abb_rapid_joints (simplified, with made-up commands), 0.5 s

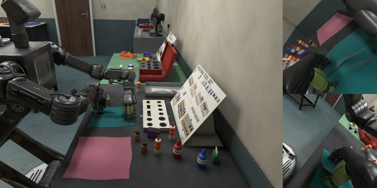R joints 79 28 -99 114 80 -44 -8, 338 42 16, 0 0 -100, -6 100 0, 51, tips 15 15 124, 21 80 126, 4 82 125, -13 80 122, -28 81 110. L joints 56 20 -53 78 77 -75 -44, 515 20 15, 2 0 -100, -6 100 0, 60, tips 15 -13 125, 21 -87 126, 4 -88 125, -12 -88 122, -28 -91 109. Torso joints 358. Base. Camera 584 -949 620, 1 90 -44, 100 0 2
T_ROB_R: MoveAbsJ [79.5,27.9,-98.7,113.7,80.3,-44.5,-7.8], v10, fine, tool0;
T_ROB_R: g_MoveTo 50.7;
T_ROB_R: Set_thumb [15.1,15.2,124.1];
T_ROB_R: Set_index [21.2,80.1,125.5];
T_ROB_R: Set_middle [3.9,81.7,124.9];
T_ROB_R: Set_ring [-12.9,79.7,122.0];
T_ROB_R: Set_little [-27.5,80.7,109.8];
T_ROB_L: MoveAbsJ [56.0,19.7,-53.2,78.4,77.3,-75.4,-43.9], v10, fine, tool0;
T_ROB_L: g_MoveTo 59.8;
T_ROB_L: Set_thumb [14.9,-13.0,125.1];
T_ROB_L: Set_index [20.9,-87.5,125.6];
T_ROB_L: Set_middle [3.9,-88.1,125.1];
T_ROB_L: Set_ring [-12.2,-88.2,121.5];
T_ROB_L: Set_little [-27.7,-90.7,108.6];
Set_torso [358.2];
Set_base [0.0,0.0,0.0];

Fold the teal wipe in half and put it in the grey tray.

T_ROB_R: MoveAbsJ [79.8,28.0,-98.4,114.0,80.6,-44.7,-7.7], v10, fine, tool0;
T_ROB_R: g_MoveTo 69.9;
T_ROB_R: Set_thumb [15.1,4.4,124.1];
T_ROB_R: Set_index [21.2,88.8,125.5];
T_ROB_R: Set_middle [3.9,88.6,124.9];
T_ROB_R: Set_ring [-12.9,89.9,122.0];
T_ROB_R: Set_little [-27.6,91.8,108.3];
T_ROB_L: MoveAbsJ [56.1,19.8,-53.1,78.9,77.3,-75.7,-43.5], v10, fine, tool0;
T_ROB_L: g_MoveTo 78.7;
T_ROB_L: Set_thumb [14.9,0.1,124.1];
T_ROB_L: Set_index [20.9,-93.0,124.9];
T_ROB_L: Set_middle [3.9,-93.5,125.1];
T_ROB_L: Set_ring [-12.1,-93.6,121.5];
T_ROB_L: Set_little [-27.8,-95.1,107.0];
Set_base [0.0,0.1,0.0];
